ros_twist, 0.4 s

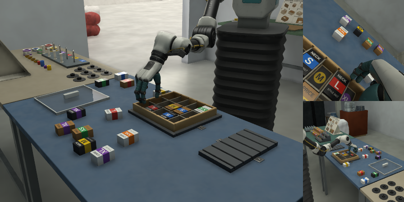R 653 -234 67, 1 1 -100, 96 -29 0, 61, tips 15 9 124, 23 85 126, 6 85 126, -10 40 66, -22 39 59. Base. Camera 1616 297 499, -81 -44 -38, -47 88 -2

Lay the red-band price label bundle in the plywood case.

twist: {linear: {x: -0.107, y: -0.117, z: 0.006}, angular: {x: -0.01, y: 0.00, z: 0.69}}
gripper: {position: 0.053}
thumb: {thumb_x: -0.001, thumb_y: 0.008, thumb_z: 0.000}
index: {index_x: 0.000, index_y: -0.012, index_z: 0.000}
middle: {middle_x: 0.000, middle_y: -0.014, middle_z: 0.000}
ring: {ring_x: 0.000, ring_y: 0.000, ring_z: 0.000}
little: {little_x: 0.000, little_y: 0.000, little_z: 0.000}
cmd_vel: {linear: {x: 0.000, y: 0.000}, angular: {z: 0.000}}
